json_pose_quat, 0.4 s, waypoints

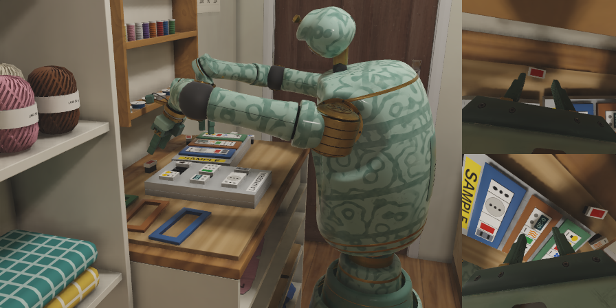R 574 -195 107, -1 0 -100, 76 -65 -1, 53. L 660 12 94, 50 -5 -87, -11 -99 -1, 53. Base. Camera 4 1291 532, 29 -90 -31, -95 -31 0
{"right": {"position": [0.574, -0.195, 0.107], "rotation": [0.003, -0.907, -0.421, 0.003], "gripper": 0.053}, "left": {"position": [0.660, 0.012, 0.094], "rotation": [0.011, 0.965, -0.056, 0.258], "gripper": 0.053}, "base": [0.000, 0.000, 0.000]}

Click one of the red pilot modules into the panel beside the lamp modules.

{"left": {"position": [0.683, 0.013, 0.052], "rotation": [0.010, 0.965, -0.052, 0.258]}}
